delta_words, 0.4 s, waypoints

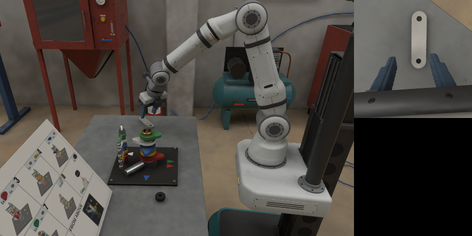R -118 537 1032, -26 92 30, 76 0 65, 50. Camera 1434, 1 48 88, 100 -1 0

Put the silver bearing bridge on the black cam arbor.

R left 16 down 44 away 39 cw 5
